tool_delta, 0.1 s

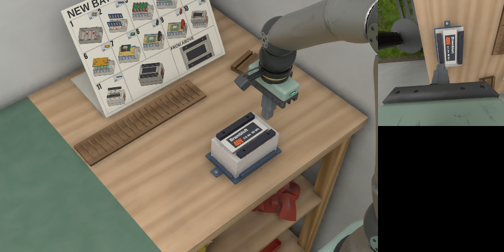R 178 896 824, 0 100 0, -64 0 77, 0. Base. Camera 1065, 0 75 66, 100 0 0

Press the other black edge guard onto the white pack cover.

R498500495500500500534
